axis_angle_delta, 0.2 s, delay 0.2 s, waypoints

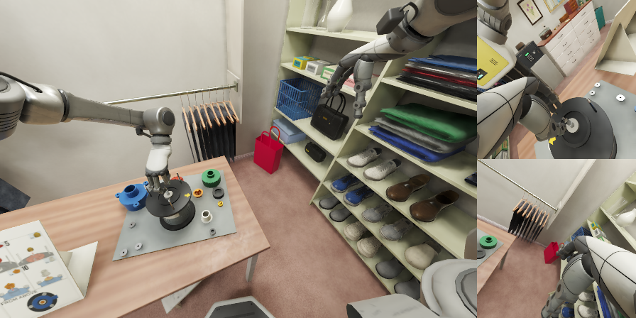R 500 -323 528, 0 0 -100, 100 0 0, 104, tips 9 -10 133, 25 112 135, 7 113 135, -11 113 131. L 542 215 232, -5 1 -100, 99 -11 -5, 31, tips 15 -27 134, 26 -75 136, 6 -75 136, -11 -44 71. Base. Camera 140 -11 699, 73 -10 -68, -13 -99 0

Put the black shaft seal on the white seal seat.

right position: -0.1 0.0 0.0
left position: -2.5 -3.6 2.2; rotation: -0.02 -0.10 -1.00 5.2; gripper: 3.5; thumb: 0.0 0.2 0.0; index: 0.0 -0.1 0.0; middle: 0.0 -0.1 0.0; ring: 0.0 0.0 -0.1
base: 0.0 0.0 0.0
